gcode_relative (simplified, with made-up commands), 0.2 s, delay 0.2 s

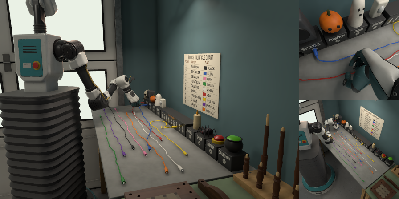R 489 -383 46, 49 23 -84, -24 -89 -38, 9, tips 17 30 106, 18 65 108, 7 44 74, -10 40 66, -21 40 60. Base. Camera -1123 -885 419, 96 23 -19, 23 -97 -2

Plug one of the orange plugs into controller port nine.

G91 G1 X-14.7 Y4.9 Z-2.3 A-3.4 B1.1 C7.3 S9.5
